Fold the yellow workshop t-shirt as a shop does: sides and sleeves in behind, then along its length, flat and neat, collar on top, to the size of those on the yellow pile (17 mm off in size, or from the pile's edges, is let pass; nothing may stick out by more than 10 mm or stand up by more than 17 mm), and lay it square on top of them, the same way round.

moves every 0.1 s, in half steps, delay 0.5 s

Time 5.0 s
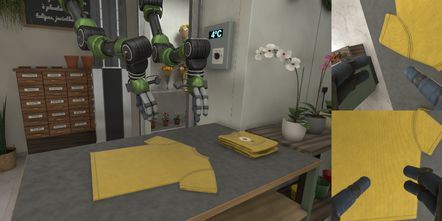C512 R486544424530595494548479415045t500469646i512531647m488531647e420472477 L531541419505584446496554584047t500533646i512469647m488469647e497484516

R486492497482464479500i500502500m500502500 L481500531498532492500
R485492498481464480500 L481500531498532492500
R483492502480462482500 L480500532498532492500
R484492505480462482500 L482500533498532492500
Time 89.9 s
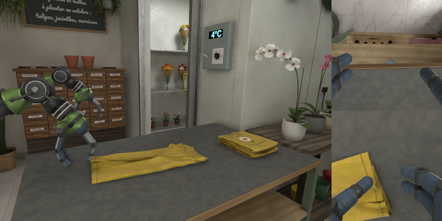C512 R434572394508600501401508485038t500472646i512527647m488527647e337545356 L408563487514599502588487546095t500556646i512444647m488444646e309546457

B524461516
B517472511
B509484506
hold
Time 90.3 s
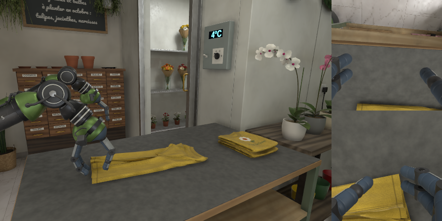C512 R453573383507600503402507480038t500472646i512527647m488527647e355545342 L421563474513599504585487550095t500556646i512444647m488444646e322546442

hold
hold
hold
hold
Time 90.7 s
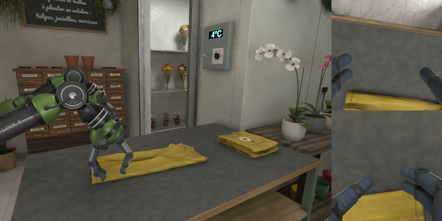C512 R465573378507600503403507476038t500472646i512527647m488527647e371545332 L430563467513599505583487554095t500556646i512444647m488444646e333546430

hold
hold
hold
hold
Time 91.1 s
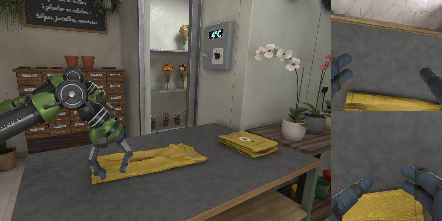C512 R464572379507600503403508476038t500472646i512527647m488527647e372545331 L428563468513599504583487554095t500556646i512444647m488444646e333546429

hold
hold
hold
R497498501t500503499i500497499m500497499 L500498494t500493500i500507500m500510501
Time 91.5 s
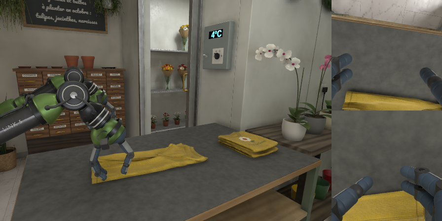C512 R465573378507600503403507476038t500472646i512527647m488527647e373545331 L430563467513599504583487554095t500556646i512444647m488444646e334546429

R494496504500498500500t500507498i500494498m500494498 L502500486499502502500t500489500i500511500m500513501
R488494511499496502500t500503499i500497499m500498499 L504500474499506502500t500489499i500511499m500513500
R482492515499494502500t500499501i500501501m500501501 L508502463499508504500t500489500i500511500m500511500
R479490521499492504500i500502501m500502501 L511502451499510504500t500488500i500512500m500512500
R476490524499492502500 L513502445498510506500t500488500i500512500m500512500
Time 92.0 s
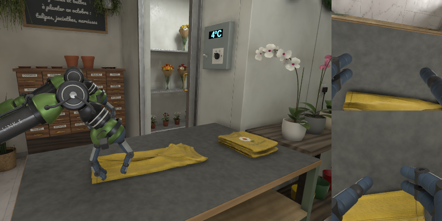C512 R465573378507600503403507476038t500472646i512527647m488527647e373545331 L429563468513599504583487554095t500556646i512444647m488444646e334546429

R475490526499490504500 L513502441498512506500t500488500i500512500m500512500
R475490526499490504500 L511502440498512506500t500495500i500511500m500505500
R475488526499490504500 L509502440498512506500t500495500i500505500m500506500
R475488526499492504500 L509502440498512506500t500499500i500501500m500501500
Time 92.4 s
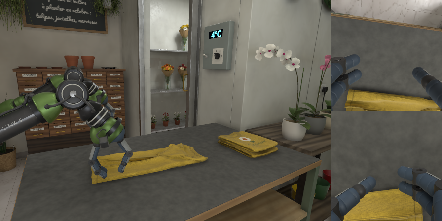C512 R464572380506600503404507474031t500476645i512524646m488524646e373545331 L430563465512599504584488552069t500544645i512457646m488459647e334546428

R474488523499492504500 L507502439498512506500t500494499i500503499m500505499
R473490525499490504500 L507502439498512506500t500497500i500502500m500502500
R474488523499490502500 L504502440498512506500t500494499i500505499m500505499
R472488522499490502500 L504502440498512506500t500500501i500501500m500499500
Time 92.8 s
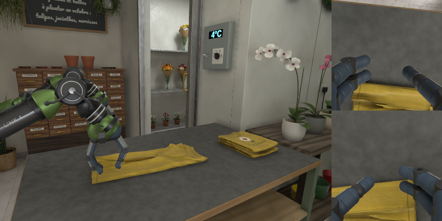C512 R460571383504600502405505469034t500474646i512525647m488525647e372544332 L432564456509600502588491547042t500530646i512471647m488471647e335546427

R472488522499490504500 L502502440498512506500t500501500m500499500
R472490522499490504500 L502502440498512506500
R472490522499490504500 L501502439498512506500
R472490522499490504500 L501502439498512506500
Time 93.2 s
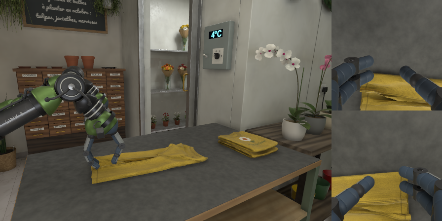C512 R456569387502600501406503465034t500474646i512525647m488525647e372544333 L434565447506600501591494542034t500526645i512474646m488475646e337546426

R472488522499492504500 L498500441498510506500
R473490519499492502500 L497500444501510504500
R479492514497494501500 L496500455501508504500
R484494510 L498500468
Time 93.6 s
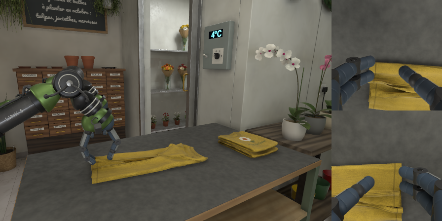C512 R452568391501600501408501460034t500474646i512525647m488525647e372544334 L435565437503600500593497536033t500526645i512476646m488475646e338546424

R490496505 L497500482499504502500
R495496503500498500500
hold
L499498497
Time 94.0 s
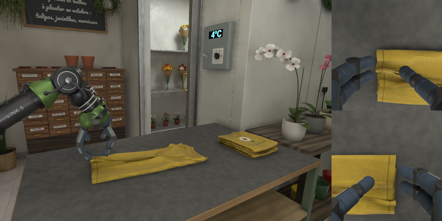C512 R447566395499600500411499455034t500474646i512525647m488525647e371544336 L435566427499600500596501529033t500526645i512476646m488475646e339545422

hold
hold
hold
R498500499 L498500499
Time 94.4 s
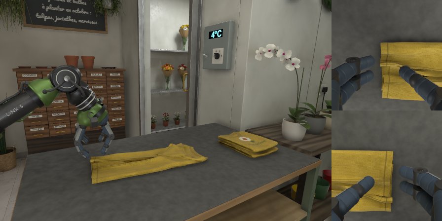C512 R446566396499600499411499454034t500474646i512525647m488525647e371544336 L435566424498600500596502527033t500526645i512476646m488475646e340545421

R498510499e502510501 L498510499e502510501
R498526499e502526501 L498526499e502526501
R498544499e502542501 L498544499e500544500
R498556499e502552501 L498556499e500554500
R498560499e502556501 L498558499e500558500
R498552499e503556503 L498550499e504556501
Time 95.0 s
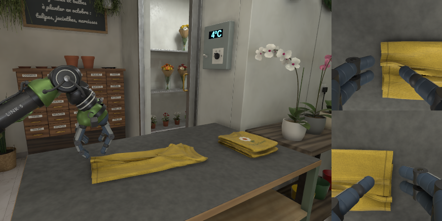C512 R446566396499600499412499453034t500474646i512525647m488525647e371544336 L435566424498600500596502527033t500526645i512476646m488475646e340545421

R498534499e503540503 L498534499e504540501
hold
hold
R498500499 L498500499
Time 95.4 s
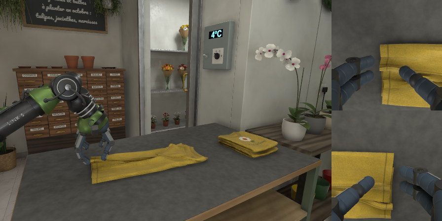C512 R446574396499600499412498453034t500474646i512525647m488525647e371552336 L435574424498600500596502527033t500526645i512476646m488475646e339553421

hold
hold
R498502499 L498502499
R498506499 L498506499
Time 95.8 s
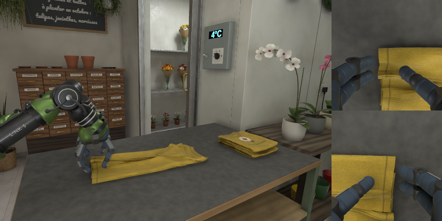C512 R446578396499600499412499453034t500474646i512525647m488525647e371556336 L435578424498600500596502527033t500526645i512476646m488475646e340557421

R498512499 L498512499
R498518499500502500500 L498518499500498500500
R498522499 L498522499501498498500
R498526499 L498526499
R496526499501502498500 L498526499501498498500
R498524499 L498524499
